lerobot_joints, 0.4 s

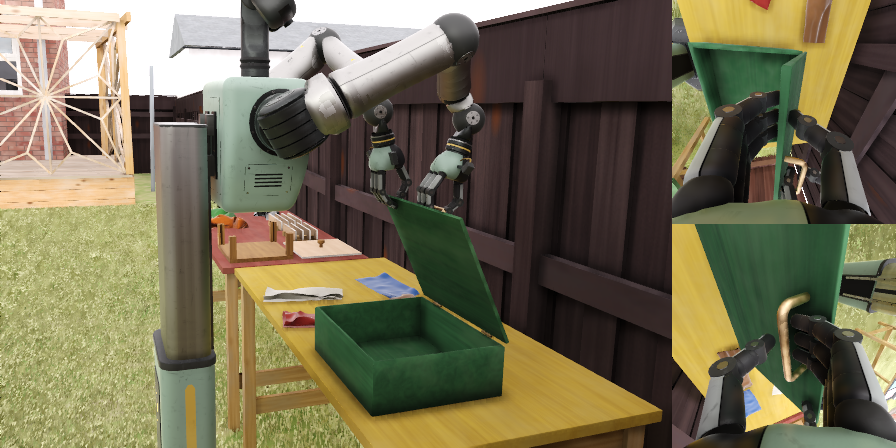R joints 121 10 -121 90 -71 49 -15, 480 -57 396, -33 1 -94, -94 2 33, 21, tips 0 -19 145, 23 17 146, 0 19 147, -23 17 146. L joints 131 24 -114 130 -65 12 12, 439 90 405, 22 0 -97, 97 -1 22, 4, tips 0 13 144, 23 -9 146, 0 -9 146, -23 -9 147. Torso joints 912. Base. Camera -256 -1376 634, 34 92 -18, 94 -34 1
{"right_j1.pos": 120.7, "right_j2.pos": 10.5, "right_j3.pos": -121.0, "right_j4.pos": 89.5, "right_j5.pos": -71.2, "right_j6.pos": 49.0, "right_j7.pos": -15.3, "right_grip.pos": 17, "right_thumb_x.pos": 0.0, "right_thumb_y.pos": -19.3, "right_thumb_z.pos": 144.8, "right_index_x.pos": 23.0, "right_index_y.pos": 16.5, "right_index_z.pos": 145.8, "right_middle_x.pos": 0.0, "right_middle_y.pos": 19.3, "right_middle_z.pos": 146.6, "right_ring_x.pos": -23.0, "right_ring_y.pos": 16.5, "right_ring_z.pos": 145.9, "left_j1.pos": 130.6, "left_j2.pos": 24.2, "left_j3.pos": -113.8, "left_j4.pos": 129.9, "left_j5.pos": -65.3, "left_j6.pos": 11.9, "left_j7.pos": 12.5, "left_grip.pos": 3, "left_thumb_x.pos": 0.0, "left_thumb_y.pos": 12.6, "left_thumb_z.pos": 144.1, "left_index_x.pos": 23.0, "left_index_y.pos": -9.3, "left_index_z.pos": 146.0, "left_middle_x.pos": 0.0, "left_middle_y.pos": -9.0, "left_middle_z.pos": 146.3, "left_ring_x.pos": -23.0, "left_ring_y.pos": -8.6, "left_ring_z.pos": 146.7, "t1.pos": 912.0, "forward.pos": 0.0, "left.pos": 0.0, "turn_left.pos": 0.0}

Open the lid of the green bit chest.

{"right_j1.pos": 121.6, "right_j2.pos": 9.8, "right_j3.pos": -121.3, "right_j4.pos": 88.2, "right_j5.pos": -72.0, "right_j6.pos": 50.4, "right_j7.pos": -16.5, "right_grip.pos": 19, "right_thumb_x.pos": 0.0, "right_thumb_y.pos": -21.4, "right_thumb_z.pos": 144.7, "right_index_x.pos": 23.0, "right_index_y.pos": 19.7, "right_index_z.pos": 146.7, "right_middle_x.pos": 0.0, "right_middle_y.pos": 20.7, "right_middle_z.pos": 146.3, "right_ring_x.pos": -23.0, "right_ring_y.pos": 20.1, "right_ring_z.pos": 146.4, "left_j1.pos": 130.7, "left_j2.pos": 24.1, "left_j3.pos": -113.7, "left_j4.pos": 129.9, "left_j5.pos": -65.4, "left_j6.pos": 12.0, "left_j7.pos": 12.6, "left_grip.pos": 0, "left_thumb_x.pos": 0.0, "left_thumb_y.pos": -3.6, "left_thumb_z.pos": 136.3, "left_index_x.pos": 23.0, "left_index_y.pos": -1.2, "left_index_z.pos": 142.8, "left_middle_x.pos": 0.0, "left_middle_y.pos": -0.4, "left_middle_z.pos": 142.9, "left_ring_x.pos": -23.0, "left_ring_y.pos": 3.3, "left_ring_z.pos": 141.7, "t1.pos": 912.1, "forward.pos": 0.0, "left.pos": -0.1, "turn_left.pos": 0.0}
